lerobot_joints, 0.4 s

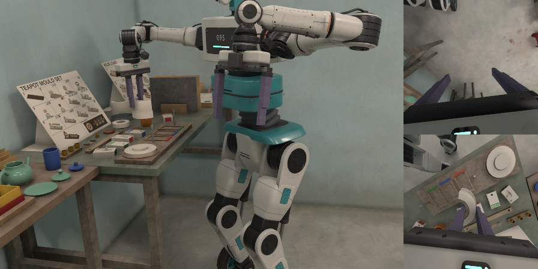R joints 104 62 -100 120 -83 89 -38, 385 -266 160, -1 -1 -100, 100 9 -1, 30. L joints 140 83 -124 116 -87 93 -134, 405 421 233, 20 6 -98, -26 97 0, 128. Torso joints 364. Base. Camera 1024 1227 496, -51 -81 -29, -84 55 -6
{"right_j1.pos": 103.6, "right_j2.pos": 62.1, "right_j3.pos": -99.9, "right_j4.pos": 120.1, "right_j5.pos": -83.3, "right_j6.pos": 89.4, "right_j7.pos": -37.8, "right_grip.pos": 23, "left_j1.pos": 139.9, "left_j2.pos": 82.8, "left_j3.pos": -124.4, "left_j4.pos": 115.7, "left_j5.pos": -87.3, "left_j6.pos": 93.0, "left_j7.pos": -133.9, "left_grip.pos": 100, "t1.pos": 363.8, "forward.pos": 0.0, "left.pos": 0.0, "turn_left.pos": 0.0}

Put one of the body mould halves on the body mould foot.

{"right_j1.pos": 101.7, "right_j2.pos": 42.7, "right_j3.pos": -98.5, "right_j4.pos": 108.0, "right_j5.pos": -82.0, "right_j6.pos": 87.4, "right_j7.pos": -46.3, "right_grip.pos": 0, "left_j1.pos": 139.9, "left_j2.pos": 83.0, "left_j3.pos": -124.4, "left_j4.pos": 115.8, "left_j5.pos": -87.3, "left_j6.pos": 92.9, "left_j7.pos": -134.0, "left_grip.pos": 100, "t1.pos": 364.6, "forward.pos": 0.0, "left.pos": 0.0, "turn_left.pos": 0.0}
